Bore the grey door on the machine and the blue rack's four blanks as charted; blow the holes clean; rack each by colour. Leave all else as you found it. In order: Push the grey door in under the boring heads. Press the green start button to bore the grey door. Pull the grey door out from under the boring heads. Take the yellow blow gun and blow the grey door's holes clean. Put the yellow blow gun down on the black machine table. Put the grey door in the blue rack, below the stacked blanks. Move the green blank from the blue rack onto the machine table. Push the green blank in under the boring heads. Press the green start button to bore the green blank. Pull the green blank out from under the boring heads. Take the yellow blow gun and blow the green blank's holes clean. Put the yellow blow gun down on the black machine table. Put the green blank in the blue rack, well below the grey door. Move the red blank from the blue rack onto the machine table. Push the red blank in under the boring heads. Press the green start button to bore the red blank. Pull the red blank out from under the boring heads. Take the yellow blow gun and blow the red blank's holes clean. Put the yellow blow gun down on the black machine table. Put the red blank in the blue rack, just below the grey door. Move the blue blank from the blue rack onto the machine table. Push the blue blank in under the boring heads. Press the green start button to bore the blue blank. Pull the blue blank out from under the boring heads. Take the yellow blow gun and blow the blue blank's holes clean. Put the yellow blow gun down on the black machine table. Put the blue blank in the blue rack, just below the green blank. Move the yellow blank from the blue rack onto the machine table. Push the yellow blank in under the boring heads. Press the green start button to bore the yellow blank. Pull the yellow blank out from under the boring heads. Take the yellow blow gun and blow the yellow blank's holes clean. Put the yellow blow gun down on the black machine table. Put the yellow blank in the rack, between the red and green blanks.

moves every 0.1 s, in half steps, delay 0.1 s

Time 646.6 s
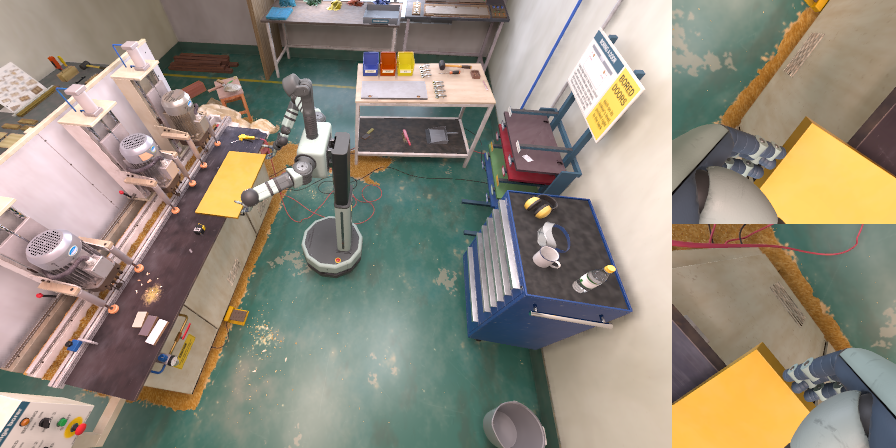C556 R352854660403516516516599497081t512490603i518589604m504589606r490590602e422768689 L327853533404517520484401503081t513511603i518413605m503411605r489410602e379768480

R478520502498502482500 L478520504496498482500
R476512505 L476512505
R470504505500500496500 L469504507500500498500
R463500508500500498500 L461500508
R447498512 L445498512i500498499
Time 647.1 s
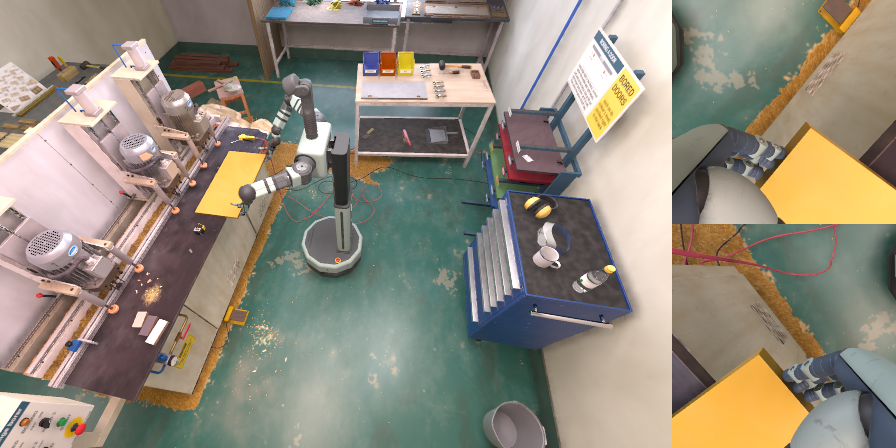C556 R346859661407531517530595494081t512490603i518589604m504591605r490590602e413767684 L321858535407531518469405506081t513511603i518412605m504409605r489410602e375768487

R437500513 L435500515
R435500513 L431498515
R435498515m500496501 L431498515m500503501
R437496515 L435496513
R439496512m500495501 L437496513m500503501
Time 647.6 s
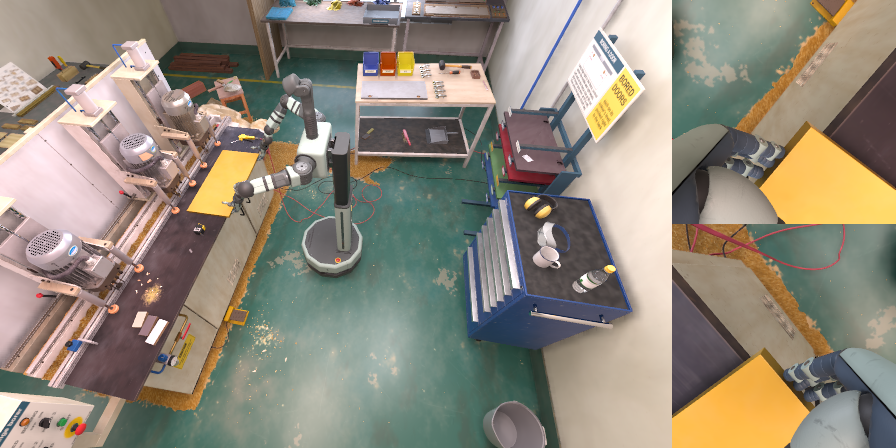C556 R330860664407532518531595494081t512490603i518590604m504592605r490590602e406768678 L305859538407532518469405506081t513511603i518412604m504409605r489410602e371770495

R441496512 L437496515m500503501
R441496512500502504500 L437498515m500504501
R445498512m500495501 L443498512i500497499
R453498509 L453498511
R465498508 L463498508m499504501
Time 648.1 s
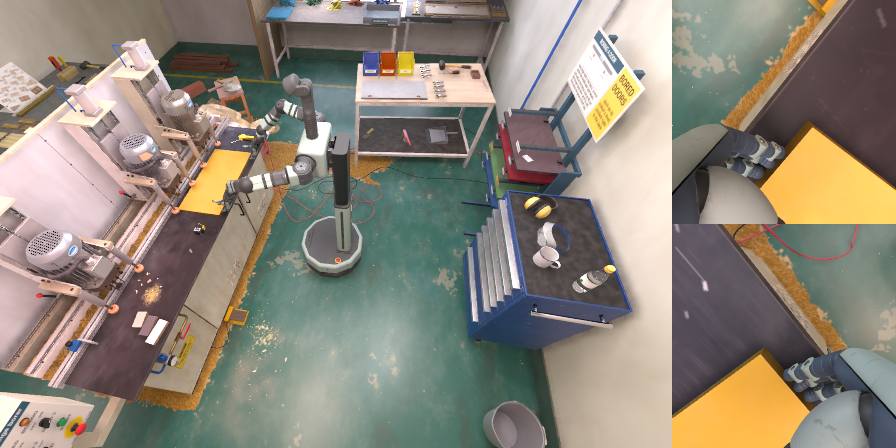C556 R315859668407531518531595493081t512489603i518589604m503591605r490590602e399771670 L289858542407532518469405506081t513511603i518412605m504410605r489410602e369775506

R470496505 L470496505i500499500
R476498505 L476498505i500501500
R478498502 L478498504m500504501
R484498504 L484498504
R488496503m499496501 L488496501500500502500
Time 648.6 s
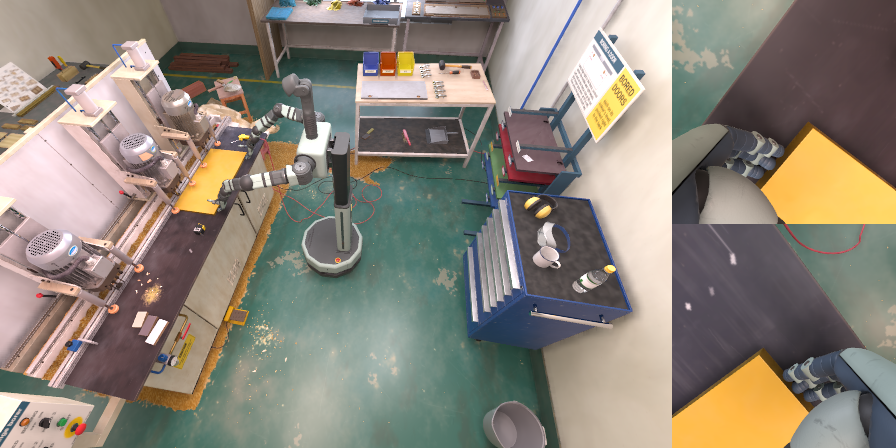C556 R308860669407531518531595494081t512489603i518589604m504589605r490590602e396774665 L281859543407532518469405506081t513511603i518411604m503411605r489410602e368779513

R488498501 L488498501
R488500501
Lm500506501
Rm500494502 Li500501501
Rm500493502 Li500502501m501507501r500501500
